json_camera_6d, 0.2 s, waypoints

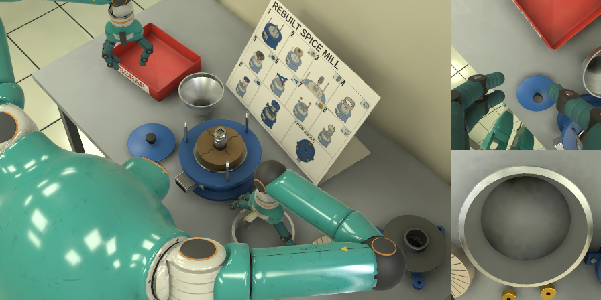R 91 190 1485, -2 57 82, -71 -58 39, 126, tips 0 -94 132, 12 93 134, -12 93 134. L -247 -227 1591, -2 57 82, 100 -5 5, 48, tips 0 33 146, 12 -32 146, -12 -32 146. Base. Camera 1382, 1 -57 -82
{"right": {"position": [0.091, 0.190, 1.485], "rotation": [-0.702, 0.578, -0.416, -0.712, -0.582, 0.393], "gripper": 0.126, "thumb": [0.000, -0.094, 0.132], "index": [0.012, 0.093, 0.134], "middle": [-0.012, 0.093, 0.134]}, "left": {"position": [-0.247, -0.227, 1.591], "rotation": [-0.070, -0.823, 0.564, 0.997, -0.047, 0.054], "gripper": 0.048, "thumb": [0.000, 0.033, 0.146], "index": [0.012, -0.032, 0.146], "middle": [-0.012, -0.032, 0.146]}, "base": [0.000, 0.000, 0.000]}

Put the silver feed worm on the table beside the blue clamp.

{"right": {"position": [0.091, 0.176, 1.465], "rotation": [-0.703, 0.577, -0.416, -0.711, -0.582, 0.394], "gripper": 0.126, "thumb": [0.000, -0.095, 0.132], "index": [0.012, 0.093, 0.134], "middle": [-0.012, 0.093, 0.134]}, "left": {"position": [-0.247, -0.227, 1.591], "rotation": [-0.068, -0.825, 0.561, 0.998, -0.047, 0.051], "gripper": 0.049, "thumb": [0.000, 0.034, 0.146], "index": [0.012, -0.032, 0.147], "middle": [-0.012, -0.032, 0.146]}, "base": [-0.001, 0.000, 0.000]}
